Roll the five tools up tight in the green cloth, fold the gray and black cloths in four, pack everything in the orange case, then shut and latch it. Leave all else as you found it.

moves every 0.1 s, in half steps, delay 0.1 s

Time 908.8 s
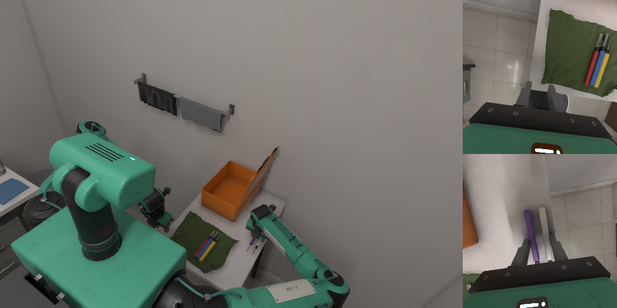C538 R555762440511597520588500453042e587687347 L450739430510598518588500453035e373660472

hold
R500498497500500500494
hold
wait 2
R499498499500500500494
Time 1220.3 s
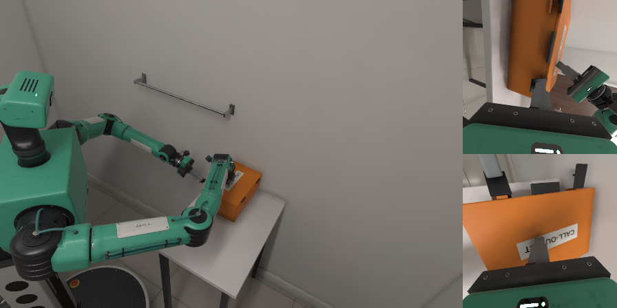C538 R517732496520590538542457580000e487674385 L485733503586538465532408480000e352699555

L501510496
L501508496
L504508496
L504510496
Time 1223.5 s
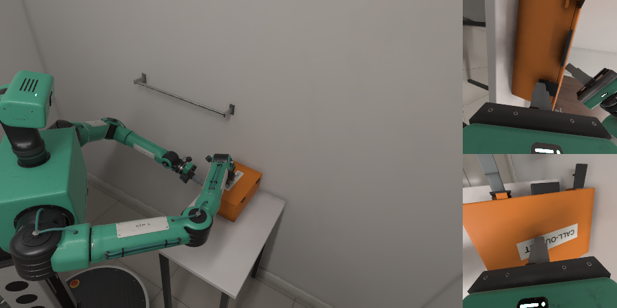C538 R517732496520590538542457580000e487674385 L488741501586537464532407481000e356704552

hold
R497516497
hold
hold
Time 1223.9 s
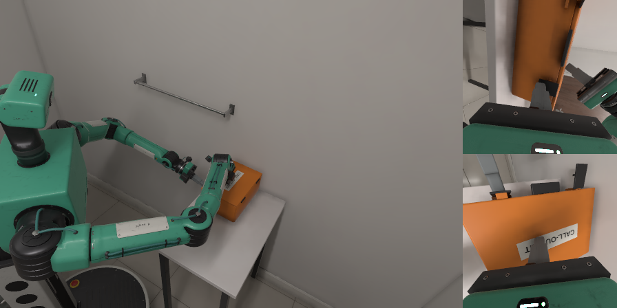C538 R517732496520590538542457580000e486674385 L488741501586537464532407480000e356704552

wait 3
L497494506
L490486516
L485482522
R498514496 L485480522
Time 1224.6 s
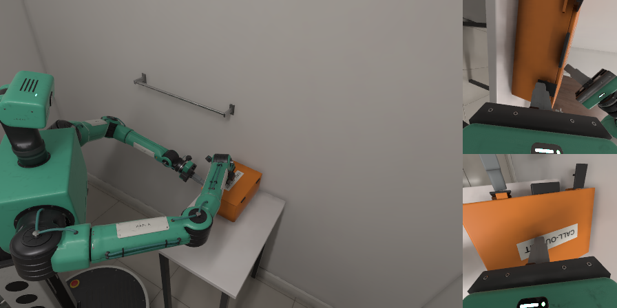C538 R517732496520590538542457580000e486674385 L487739503586537464532407480000e355701554

L498474526501500501500
L511468529
L515464534
L513462532e513450515
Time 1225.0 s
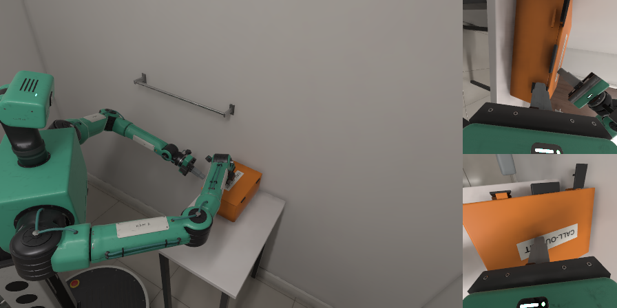C538 R517732496520590538542457580000e487674385 L487734509585538464532408480000e354693557

L513462532e509462511
L515466534e506480506
L519476532e508500500
L525484532501498499500e513512495
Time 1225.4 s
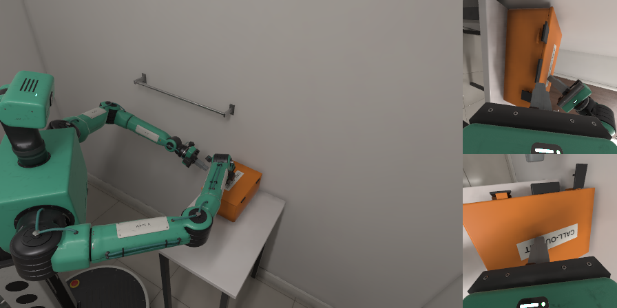C538 R517732496520590538542457580000e487674385 L490726517585538464532408480000e356684560

L529490530
L530492532501498499500
L529490533
L528490535501496501500
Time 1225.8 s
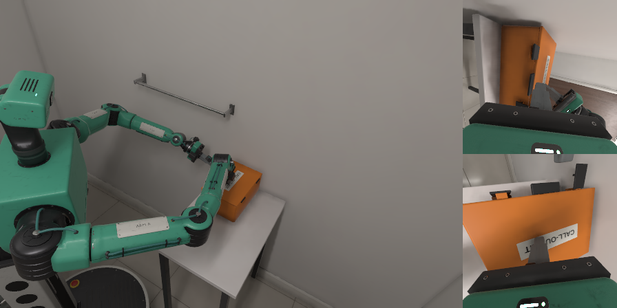C538 R517732496520590538542457580000e487674385 L496723524586537465532407480000e358687559

L525498529501496501500
L522504524
L519508521501498499500
L517506519501496499500
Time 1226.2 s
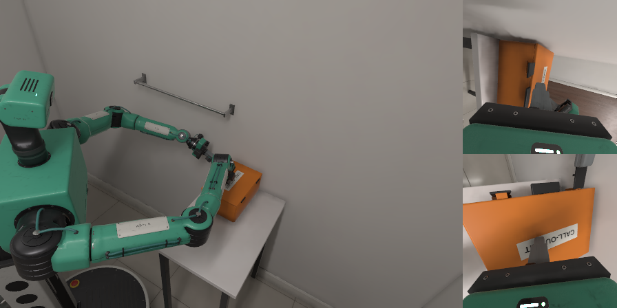C538 R517732496520590538542457580000e487674385 L501723532586538467533408480000e362689558

L519506521
L519506518
L512504511
L503500503
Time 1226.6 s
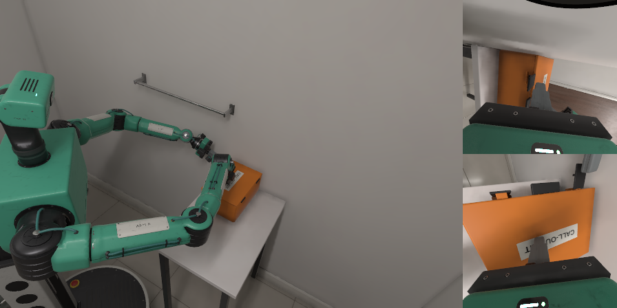C538 R517732496520590538542457580000e487674385 L505725536587537468532408480000e365693556

hold
hold
hold
hold
L499502499
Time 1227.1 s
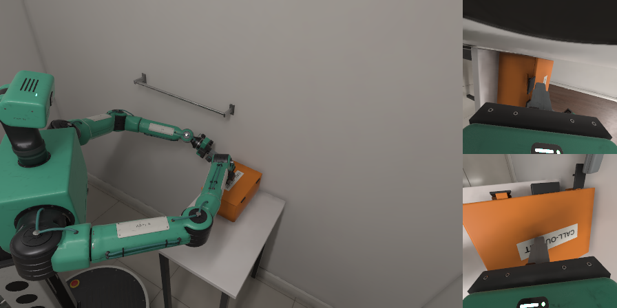C538 R517732496520590538542457580000e487674385 L506725537587537468532408480000e366693556

L499508499501498499500
L499510499
L499510499
L499508499
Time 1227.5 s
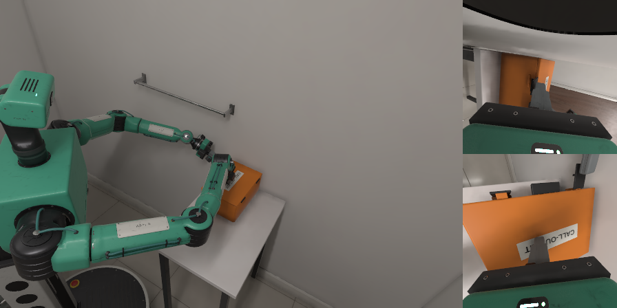C538 R517732496520590538542457580000e487674385 L505727537588537469532407480000e365694556

L499508499
L499510499
L497510500
L497508500
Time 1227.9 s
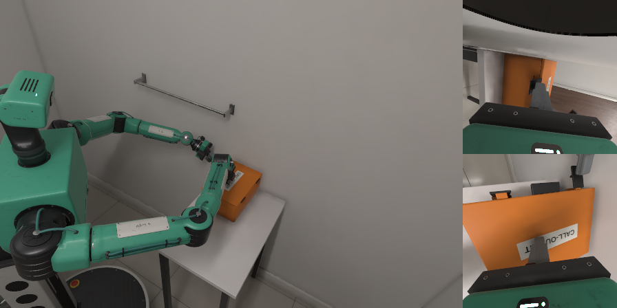C538 R517732496520590538542457580000e487674385 L505729537588537469532407480000e365695555

L499508499
L497510497
L497510497
L499510499500498500500
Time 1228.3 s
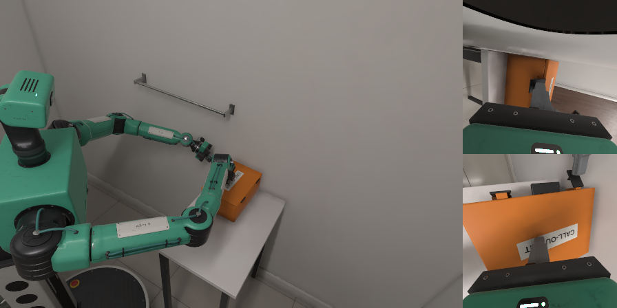C538 R517732496520590538542457580000e487674385 L504732537588537469532407480000e365697555

L501508499
L501508499
L503510497
L501510496
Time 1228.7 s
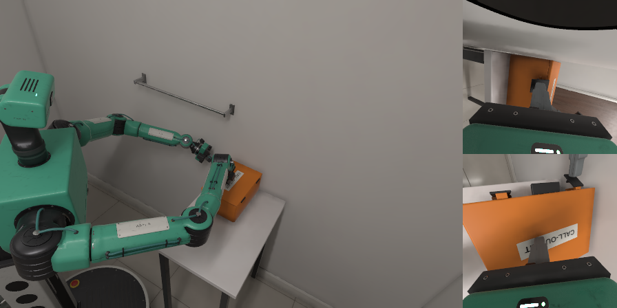C538 R517732496520590538542457580000e487674385 L505734538588537470532407480000e365698554

L501510496
L503510497
L504510496
L503508494
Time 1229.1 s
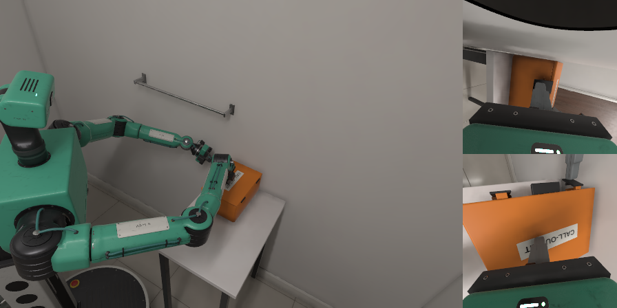C538 R517732496520590538542457580000e487674385 L505737537588537470532407480000e365700553

L503506497
L503506497
L504506496
L504506496
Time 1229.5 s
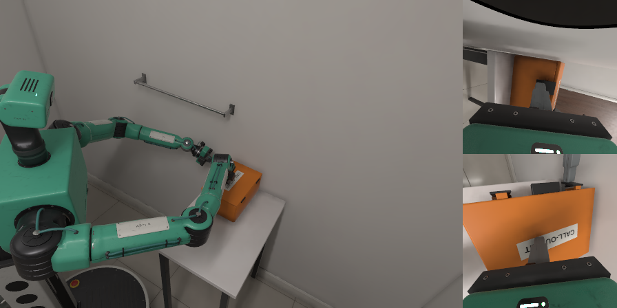C538 R517732496520590538542457580000e487674385 L506739537588537470532407480000e366701552

L504508496
L504506496
hold
L503500497
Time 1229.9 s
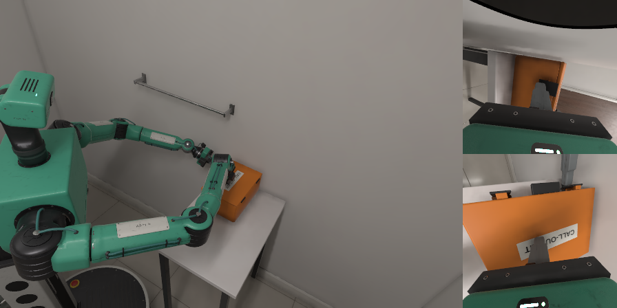C538 R517732496520590538542457580000e487674385 L507740536588537470532407480000e367703551

hold
L503500497
L503498497
L501500496
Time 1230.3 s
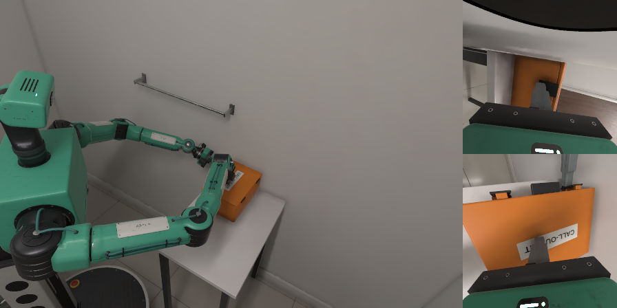C538 R517732496520590538542457580000e487674385 L508740536588537470532407480000e368703551

L504500496
hold
L504500496
L506500494
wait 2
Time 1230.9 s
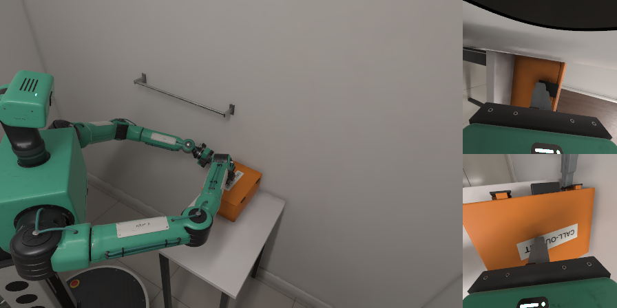C538 R517732496520590537542457580000e487674385 L508740536588537470532407480000e368703551

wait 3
R497502494499500501507 L493498499500500500510
R496490490499500501508 L483494500501502501508
R494480486 L477486503
R494472486500500500504 L472484503500500500504e482486510
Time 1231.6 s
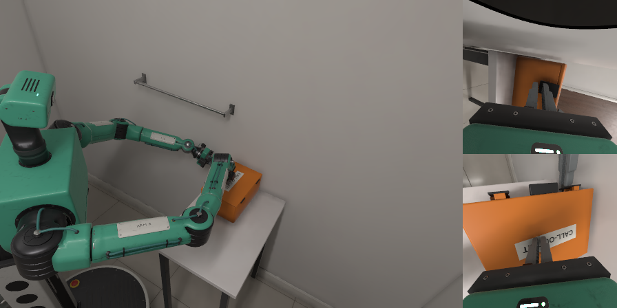C538 R517731496520591537543458580006e487673384 L507741536588537469532408480006e367702552

R494466489 L470486505
R495468485500502500513 L473488505500502500515
R492470468 L467486496
R492472448500500500513 L460480487500502500513
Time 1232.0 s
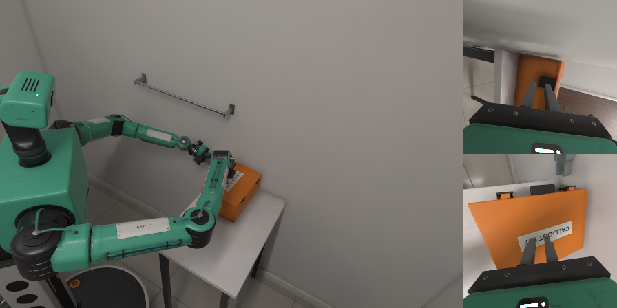C538 R516725493520591537543458580022e489670381 L501738538587537469532408480022e361699554

R490470438 L456476483
R489468437501500501512e517480442 L456476483500502500512
R489470439e514480445 L456480483
R487472441499500501513e510488446 L457480484499502501513
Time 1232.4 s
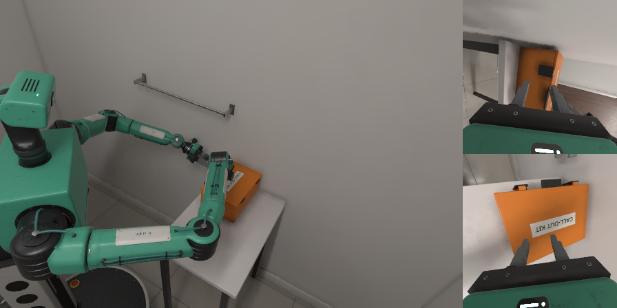C538 R514719481520590537543457579047e493666368 L492733535587538468532408479047e353694557

R487472441 L457478484
R489472439500500500510 L457478484500502500510
R489478437 L463480484500502503500
R491486434499498501510 L471482486502502504510
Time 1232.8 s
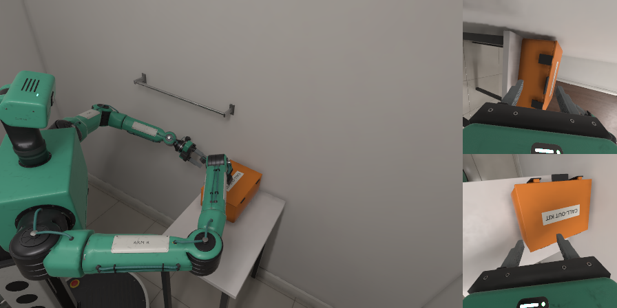C538 R511713469520591537543458579070e495664355 L482730532586538467533408479070e344688559

R493492435 L474484486503502506500
R492492437500500500510 L474484486504502507510
R492490437 L473484485504502507500
R490488435500500500510e494492442 L471484484502502507510
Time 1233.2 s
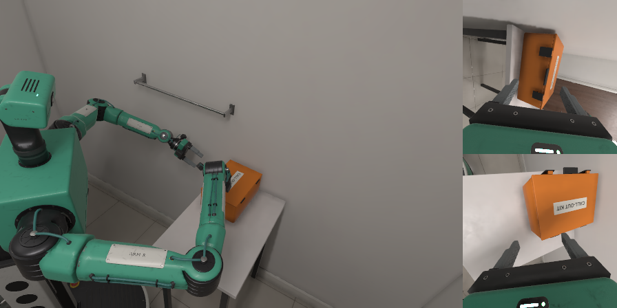C538 R510710455520591537543458580090e495663341 L476726530584542467536410477090e340681560

R490490435e493490444 L471484486502502507500
R492490437500500500510 L473484485503502506510
R492492437 L473486488504502507500
R492488439 L476484488503500506500
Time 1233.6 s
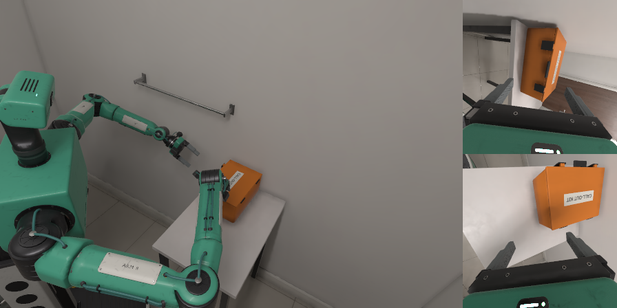C538 R508708441520591537543458580110e493662328 L470723527582547467541412475110e336676561

R493494461 L484490490502500504500
L494496494
hold
hold
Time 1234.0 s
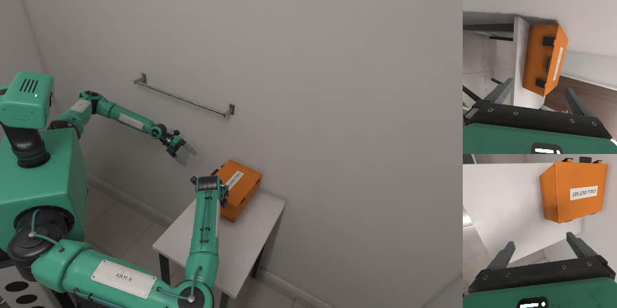C538 R507707433520591538543457580110e491661320 L466721525580550467543414474110e334673561

hold
hold
L498496496
L498496496
